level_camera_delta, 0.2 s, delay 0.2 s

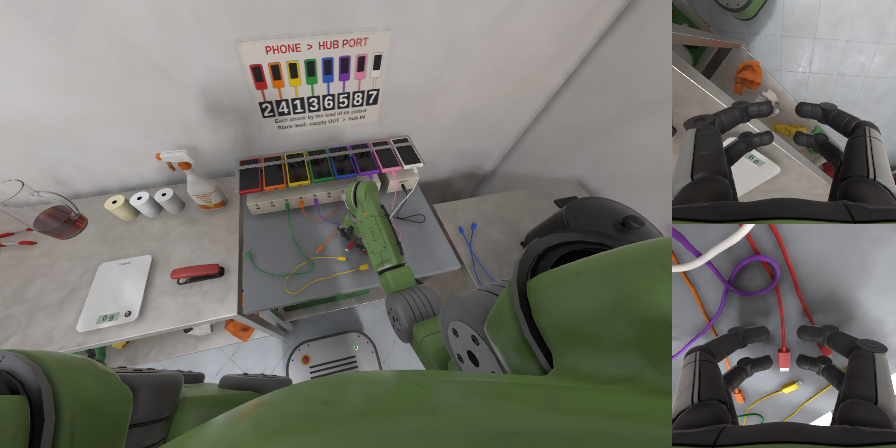R 72 723 382, 0 100 0, 77 0 -64, 26, tips 18 -21 131, 18 21 131, -18 21 131, -18 -21 130. L -572 631 -41, 0 100 0, -55 0 -84, 21, tips 18 18 131, 18 -18 130, -18 -19 130, -18 19 131. Base. Camera 734, 0 85 53, 100 0 0

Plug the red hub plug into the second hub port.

R497515499500500500487t500506500i500493500m500493500r500507500 L500500500500500500499t500499499i500500500m500500500r500500500 B500500500
